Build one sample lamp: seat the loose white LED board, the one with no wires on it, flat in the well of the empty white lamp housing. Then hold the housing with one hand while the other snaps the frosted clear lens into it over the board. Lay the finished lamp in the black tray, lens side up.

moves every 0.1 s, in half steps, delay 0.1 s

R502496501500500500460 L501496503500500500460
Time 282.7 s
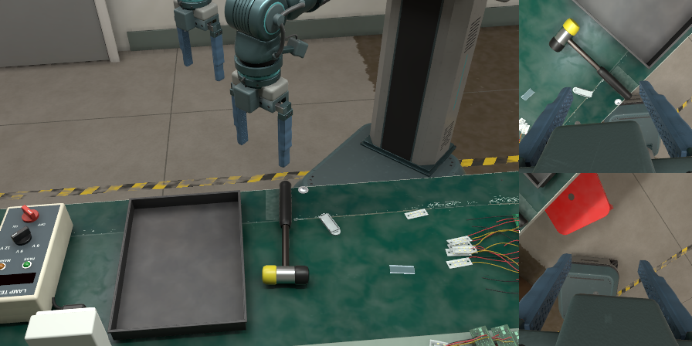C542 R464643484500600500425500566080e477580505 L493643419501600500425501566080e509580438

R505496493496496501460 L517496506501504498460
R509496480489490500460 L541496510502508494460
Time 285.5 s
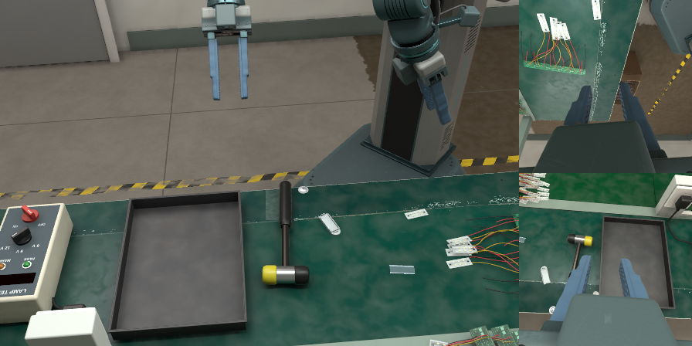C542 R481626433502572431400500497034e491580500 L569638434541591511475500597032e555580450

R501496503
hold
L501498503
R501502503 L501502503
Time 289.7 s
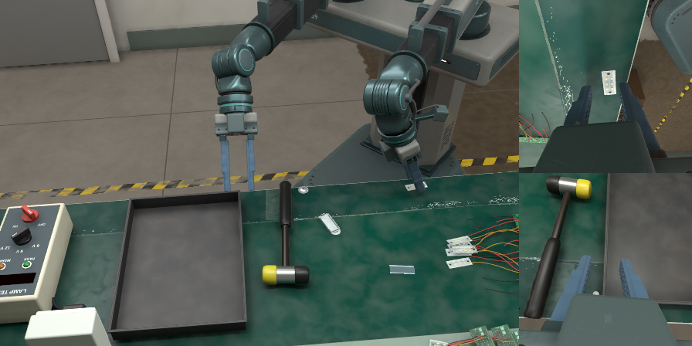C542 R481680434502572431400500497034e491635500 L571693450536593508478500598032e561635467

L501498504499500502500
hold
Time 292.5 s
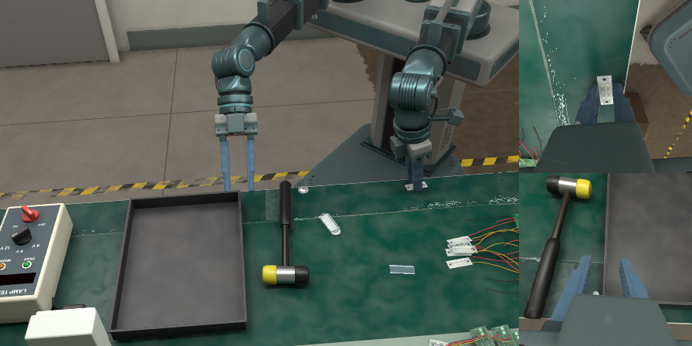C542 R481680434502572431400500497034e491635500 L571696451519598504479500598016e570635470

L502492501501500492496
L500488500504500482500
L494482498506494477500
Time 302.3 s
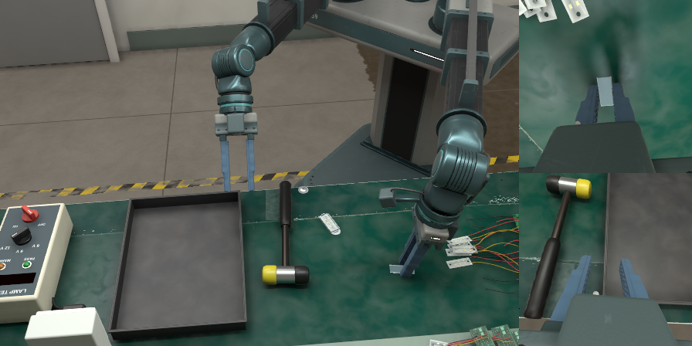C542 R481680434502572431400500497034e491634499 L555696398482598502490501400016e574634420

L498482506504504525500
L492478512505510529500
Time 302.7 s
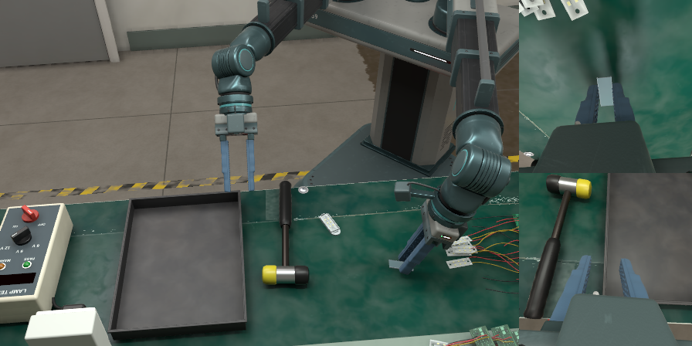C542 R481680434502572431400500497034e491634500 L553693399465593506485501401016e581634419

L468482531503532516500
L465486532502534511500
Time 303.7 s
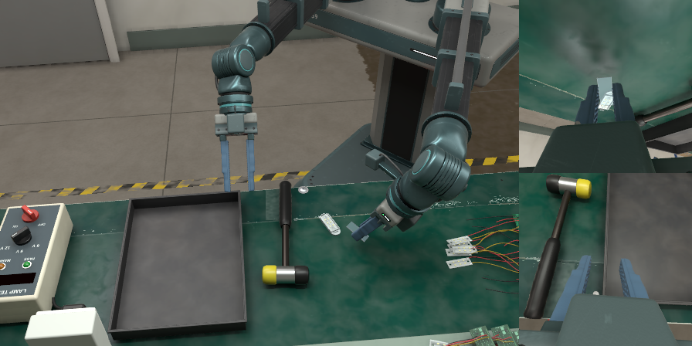C542 R481680434502572431400500497034e491634499 L535690416467588533429501429016e562634419

L465506532491534495500
L468510531490532492500
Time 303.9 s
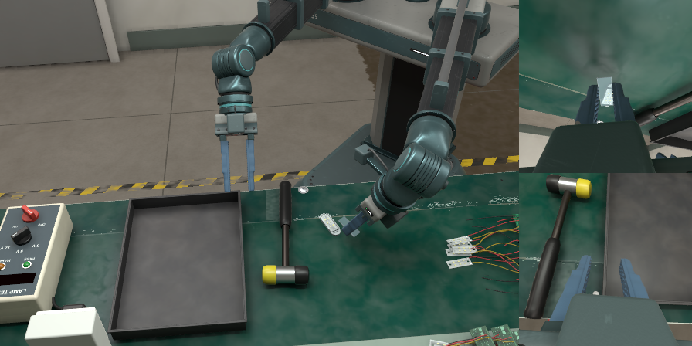C542 R481680434502572431400500497034e491634500 L531691420473590535421500439016e556634422

L471510528488528492500
L477508524489522494500
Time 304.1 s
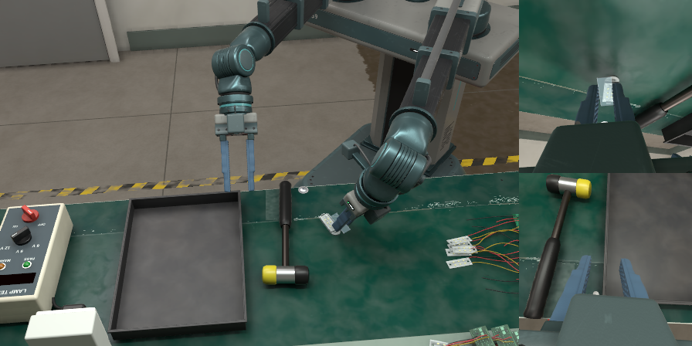C542 R481680434502572431400500497034e491634500 L528692423480592534414500449016e549634425

L486504516493516495500
L492500512497510497500
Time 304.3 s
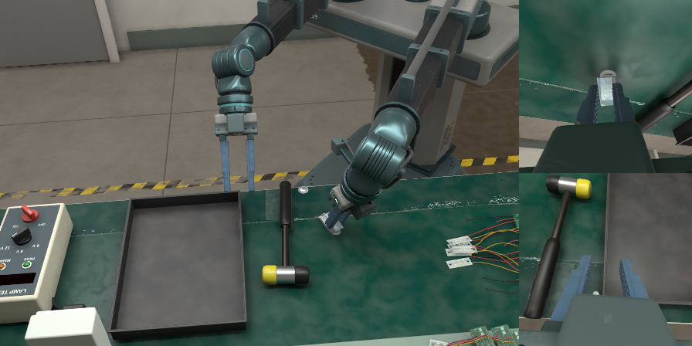C542 R481680434502572431400500497034e491634500 L525693425484593532410500455016e546634428

hold
hold
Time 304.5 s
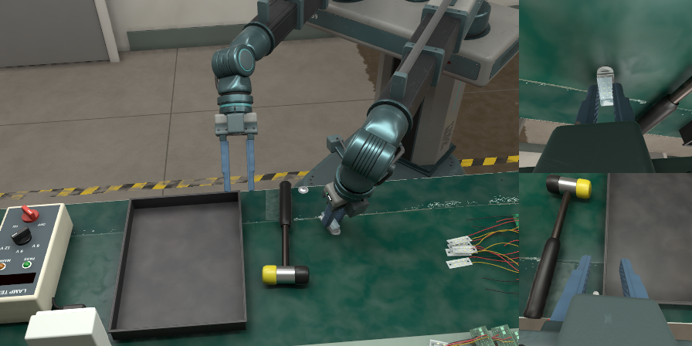C542 R481680434502572431400500497034e491634500 L525694426486594532409501458016e545634428

hold
hold
L499500502496500499500
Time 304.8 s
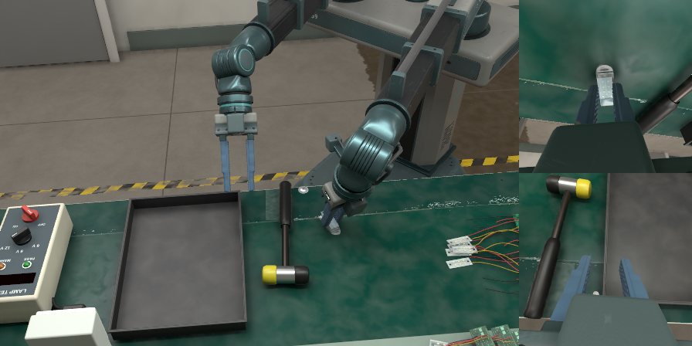C542 R481680434502572431400500497034e491634500 L525694426486594532409501458016e545634428

L499502502494500498500
L499500502494500498500
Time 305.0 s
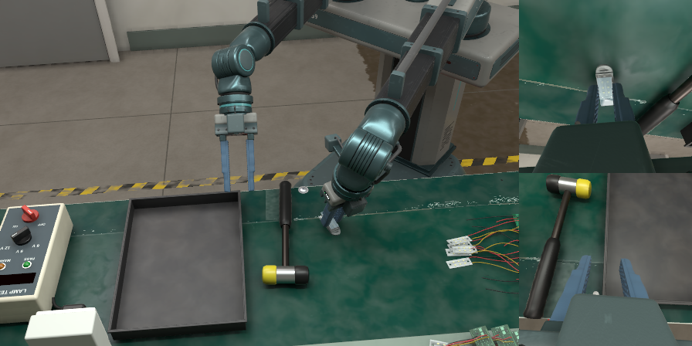C542 R481680434502572431400500497034e491634500 L524694426487594530409501458016e544634429

L500500500
hold
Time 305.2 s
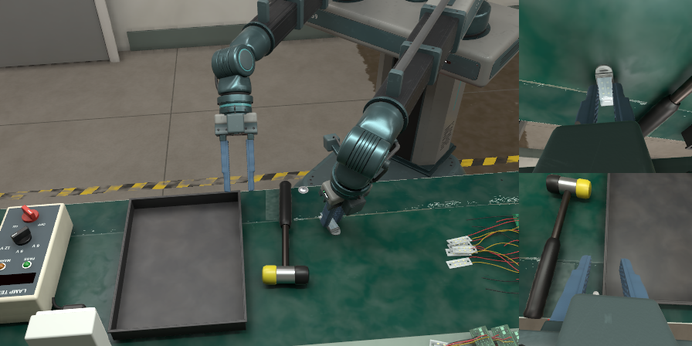C542 R481680434502572431400500497034e491634500 L524694426488595529409501458016e544634430

hold
L499498502500500500512
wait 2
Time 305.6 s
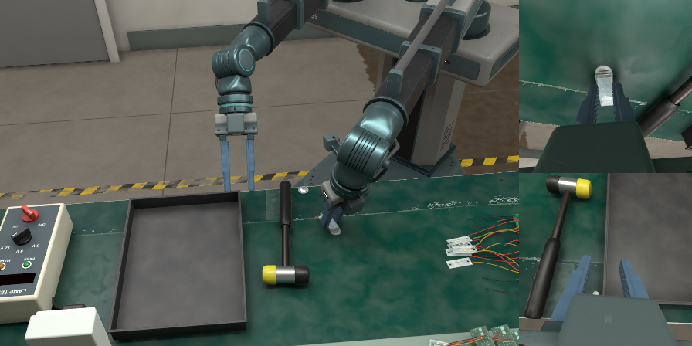C542 R481680434502572431400500497034e491634500 L524694426488595528409501458016e544634430

hold
hold
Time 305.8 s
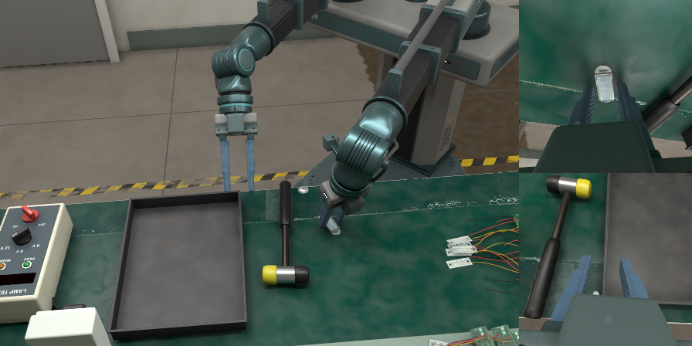C542 R481680434502572431400500497034e491634500 L524694426488595528409501458028e544634430

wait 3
R526496498500492500500 L503492499504500506472
R556498496500484500500 L504486495510500514500
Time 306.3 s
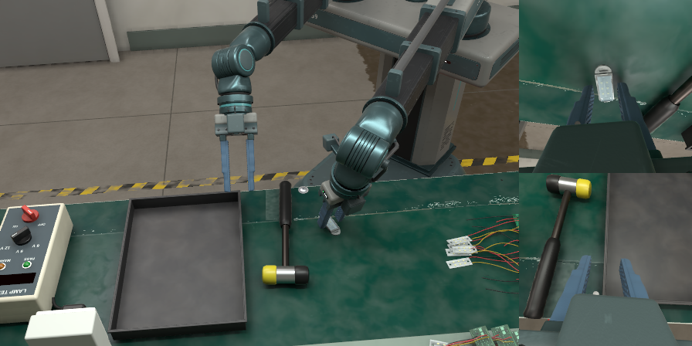C542 R481680434503572431400500496034e491634499 L524694426487595529409501458028e545634429

R584498495500474500500 L507482487509498522500
R604496494500468500500 L508480484502496530500
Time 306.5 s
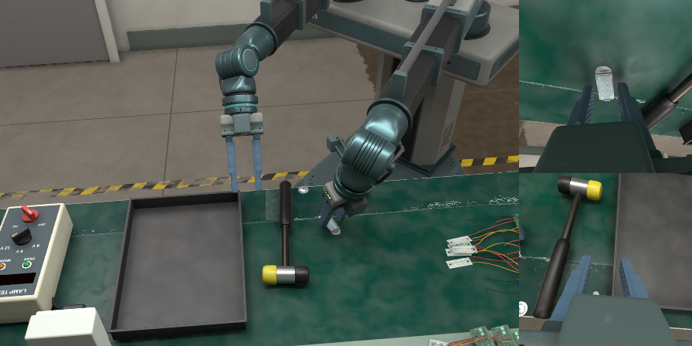C542 R489680433508572431401500489034e496634498 L525693425481593532409496458027e549634426

R611496492500466500500 L510480482494492534500
R611498492500468500500 L511480481489492532500
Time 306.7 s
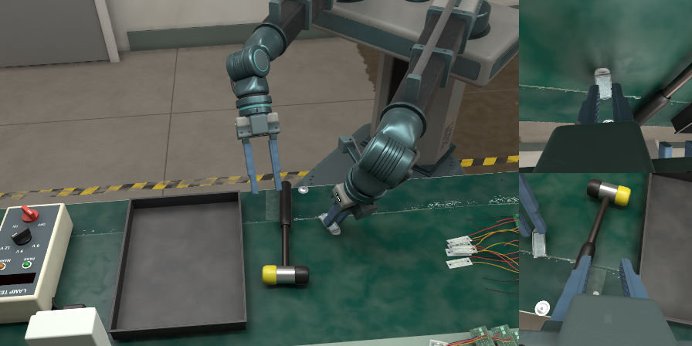C542 R500680432516572433403500476034e501634497 L526691423470590532411486456000e556634426

R600512493509472503500 L508482484486492527500
R582524495519478507500 L507484487486494521500
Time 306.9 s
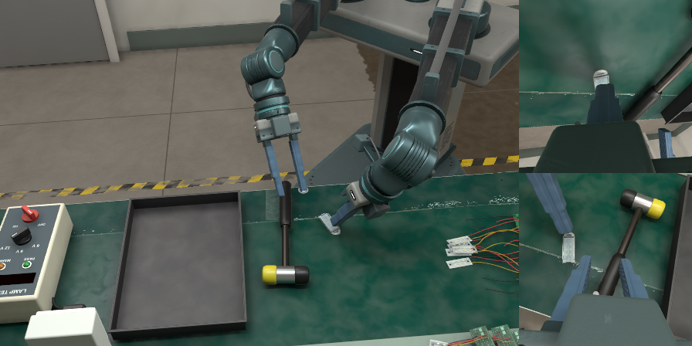C542 R512681431523573436406500465034e507635494 L527689420459587527415474454000e563635428

R552530497523488508500 L505488491489496513500
R525528500522496510500 L502492494491496507500
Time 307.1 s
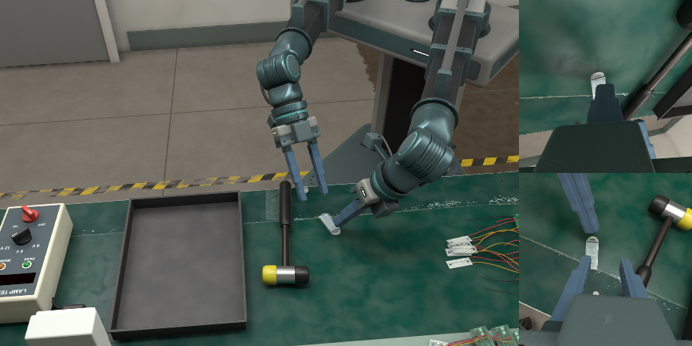C542 R520684430525579444409500459034e512635489 L527688419452585522418466454000e566635429

R513520500516500508500 L501494498494498504500
R506510502511500504500
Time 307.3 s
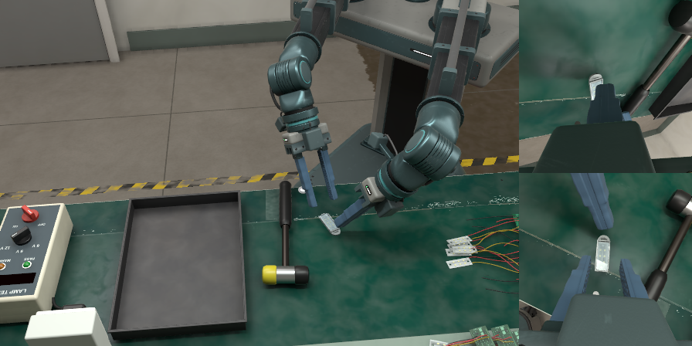C542 R522687430523584450409500458034e515635485 L527688418450585519419463454000e567635430

R501504503506500502500
hold
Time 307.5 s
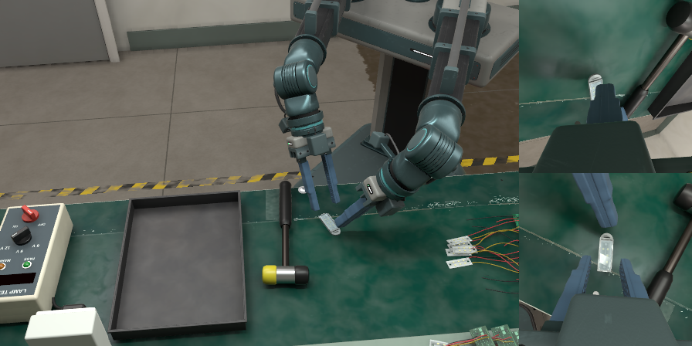C542 R522688430522586453409500458034e515635484 L528688418450585518419462454000e567635430

hold
hold
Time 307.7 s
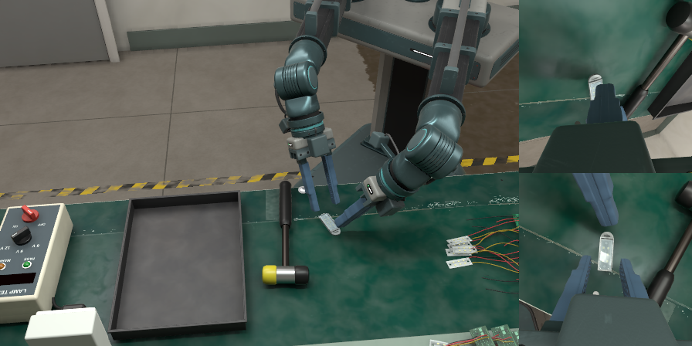C542 R523689430522586453409500458034e515635484 L528688418450585518419462454000e567635430

R499500502 L501500503
R499512502e500516500 L501512503e501516498
R502522501e500526500 L499522502e499526497
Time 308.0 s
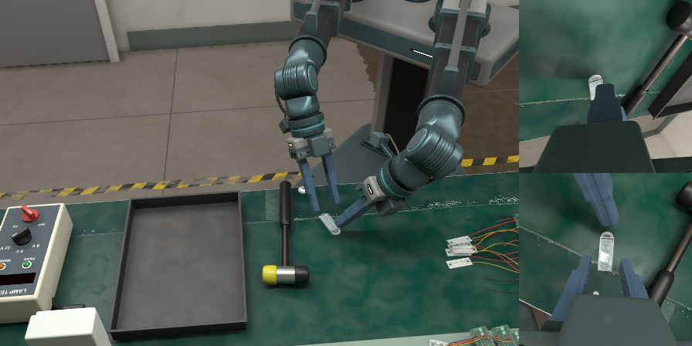C542 R522689430522586453409500458034e515636484 L528688418450585519419462454000e567636430

R502522501e500526500 L499522502e499526497
R499510502e498514499 L499510502e499514497
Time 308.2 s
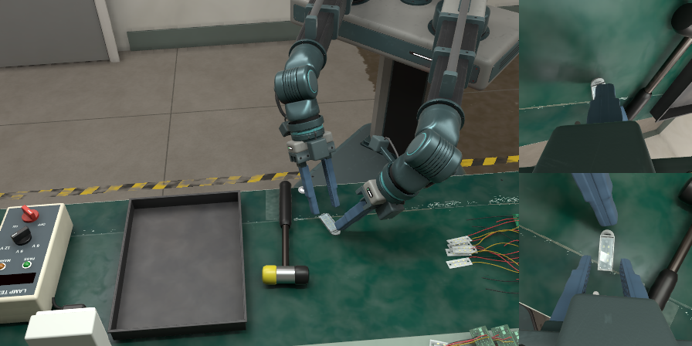C542 R523692430522586453409500458034e515639484 L528692418450585519419462454000e567639430

hold
hold
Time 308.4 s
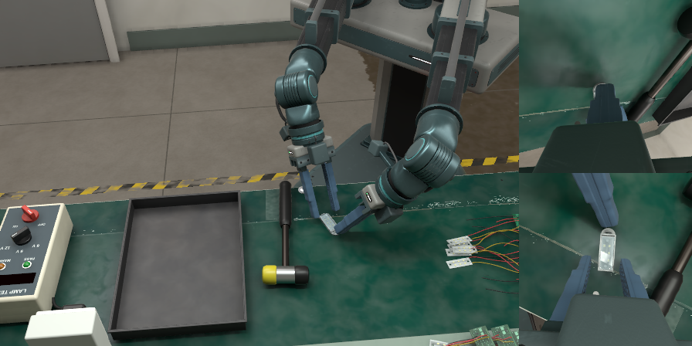C542 R522693430522586453409500458034e515639484 L528693418450585519419462454000e567639430

hold
hold
R500500500502498501500 L494498511
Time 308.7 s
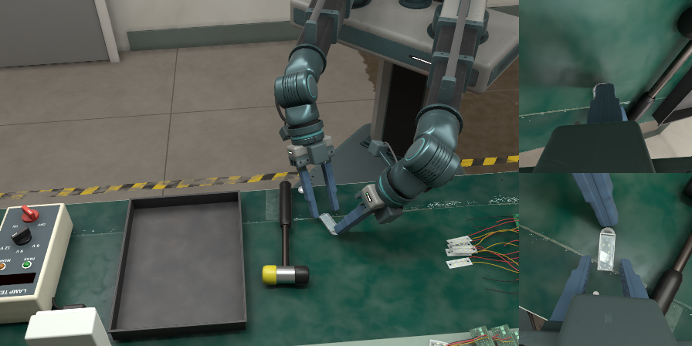C542 R522693430522586453409500458034e515639484 L528693418450585519419462454000e567639430

R500504500506496502500 L488498521
R499506502507498505500 L483498530501500498500
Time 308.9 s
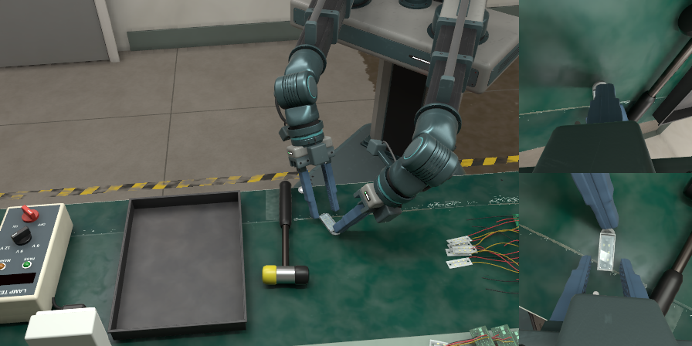C542 R522694430522587455410500457034e515639482 L526693420450585518419462454000e566639432

R501506503507500505500 L481498529
R501504503506500502500 L486498523
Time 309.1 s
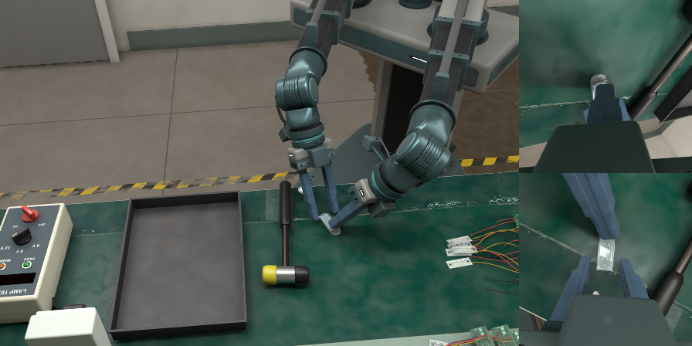C542 R522695430520588458410500457034e516639481 L524693423451585519419463454000e564639435

R500502500504500501500 L490498516498500499500
hold
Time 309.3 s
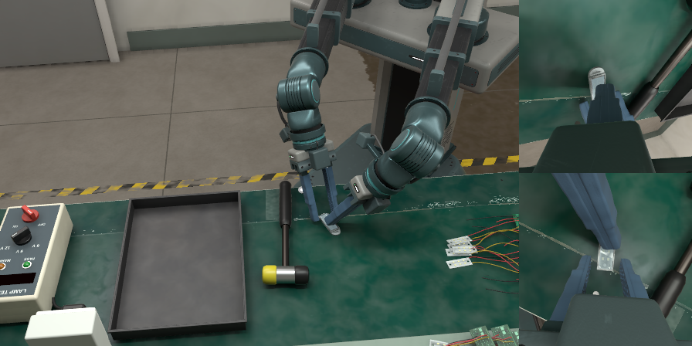C542 R522695430520589459410500457034e516639480 L523693425451585518419463454000e563639437

R501498503
R501498503500500500500
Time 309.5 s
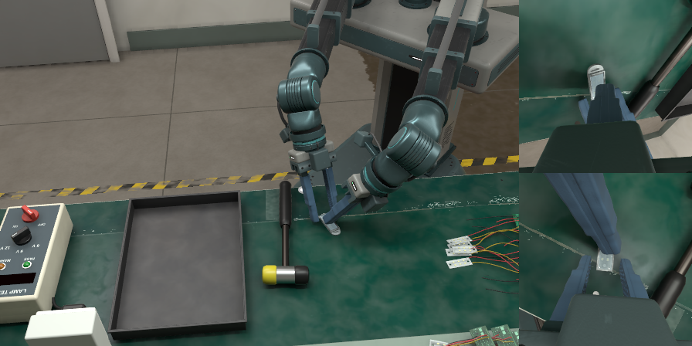C542 R522696430519589460410500457034e516639480 L523693425451585518419463455000e563639437

hold
R501496503500500500482
hold
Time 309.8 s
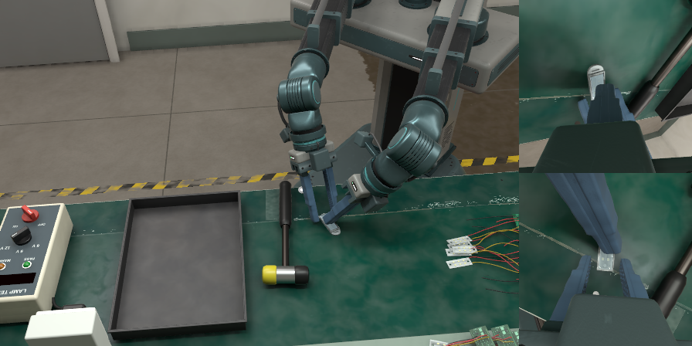C542 R522696430519589460410500457034e516639480 L523693425451585518419463455000e563639437

R499496502
hold
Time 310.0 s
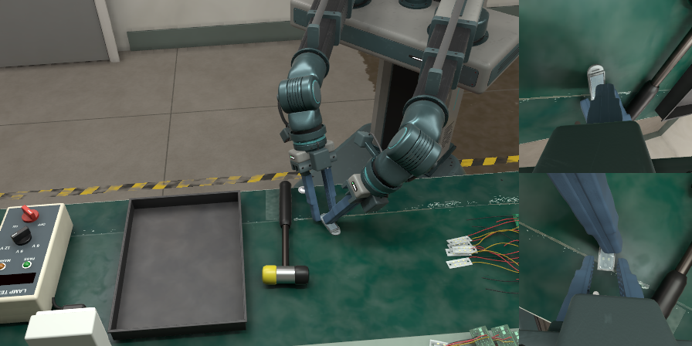C542 R523695430519589459410500457020e516639480 L523693425451585518419463455000e563639437

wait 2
R499498502500500500496
hold
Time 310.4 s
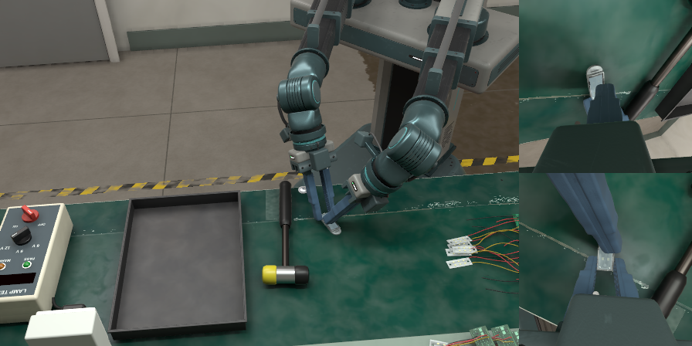C542 R522695430520589460410500457019e516639480 L523693425451585518419463455000e563639437

hold
L501500503499500497500
L501502503499500496500
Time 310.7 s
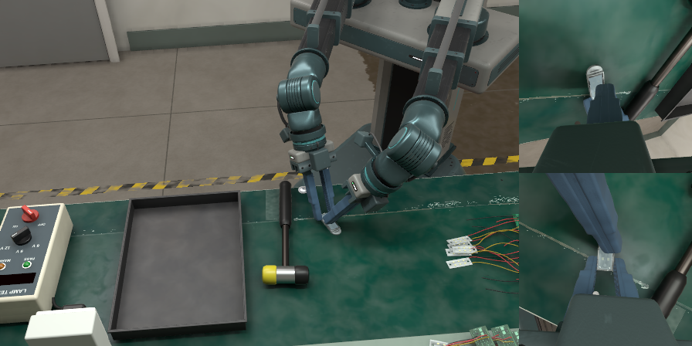C542 R522695430520589460410500457019e516639480 L523693425452586518419464455000e563639437

L501502503499500496500
L499502502499500497500
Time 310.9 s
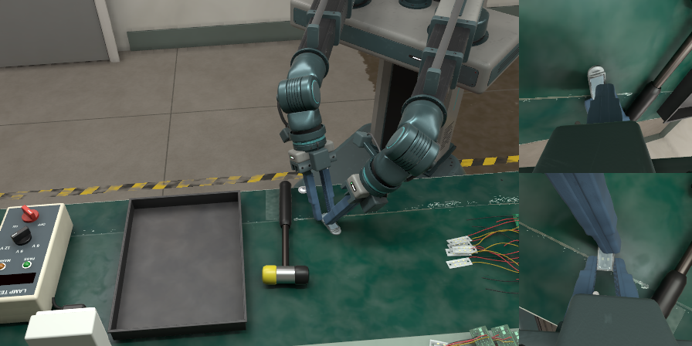C542 R522695430520589460410500457019e516639480 L523694425453587518418465455000e562639437

L499500502499500497500
L499500502499500497500
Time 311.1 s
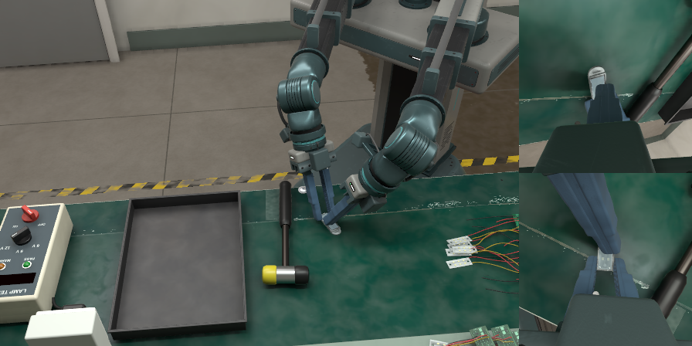C542 R522696430520589459410500457019e516639480 L523694425454587518418465455000e562639437

L501500503499500497500
L501498503499500497500
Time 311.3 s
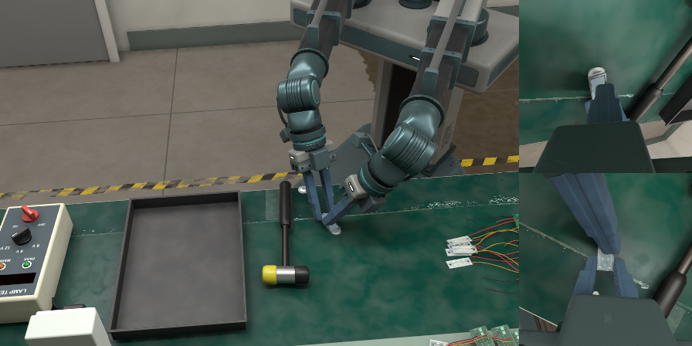C542 R522696430520589459410500457019e516639480 L523694425454587517418466455000e561639437

L501498503
hold
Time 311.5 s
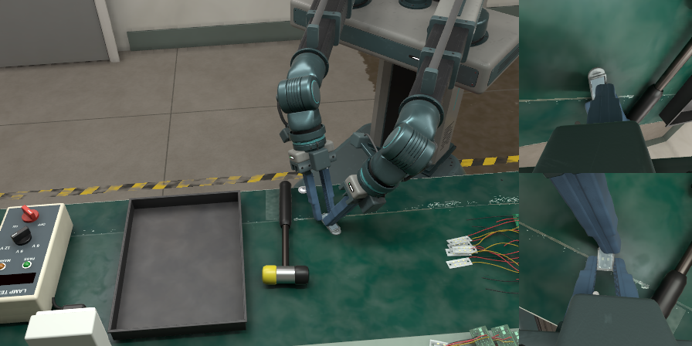C542 R522696430520589459410500457019e516639480 L523694425455588517417466455000e561639437

hold
hold
L502488501502500507500
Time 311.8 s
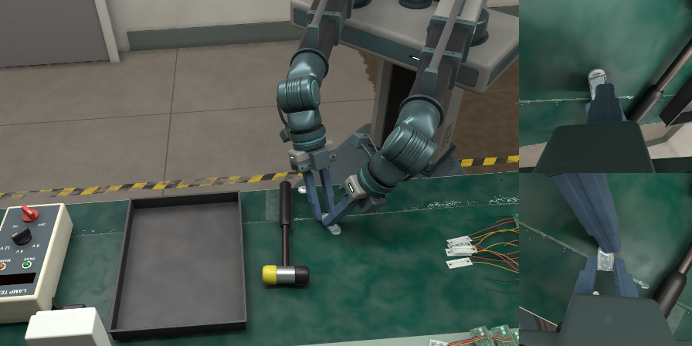C542 R522696430520589460410500457019e516639480 L523695425455588517417466455000e561639437

R500496500 L508478496505500515500
R499488502492500497500 L518472490508500520500
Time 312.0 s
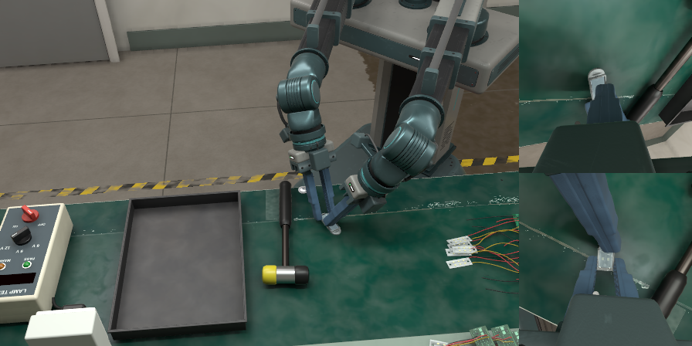C542 R522696430520589459410500457019e516639480 L523693425452586518419464455000e564639436

R497478503483500494500 L525468490507500522500
R495464507474500489500 L523472493507500517500
